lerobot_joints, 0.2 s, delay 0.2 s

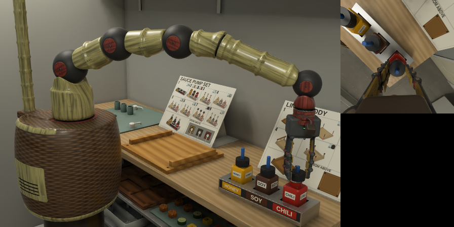R joints 77 65 9 35 0 70 -111, 216 -817 150, 0 1 -100, 56 -83 -1, 46. Torso joints 345. Base. Camera -937 -1148 664, 78 56 -28, 58 -82 0
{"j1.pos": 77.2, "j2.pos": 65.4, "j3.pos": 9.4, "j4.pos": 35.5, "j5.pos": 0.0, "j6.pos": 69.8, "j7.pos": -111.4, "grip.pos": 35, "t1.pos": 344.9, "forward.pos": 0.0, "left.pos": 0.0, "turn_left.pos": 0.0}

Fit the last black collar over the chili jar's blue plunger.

{"j1.pos": 77.2, "j2.pos": 65.6, "j3.pos": 9.6, "j4.pos": 35.7, "j5.pos": 0.0, "j6.pos": 69.3, "j7.pos": -128.9, "grip.pos": 29, "t1.pos": 344.9, "forward.pos": 0.0, "left.pos": 0.1, "turn_left.pos": 0.0}
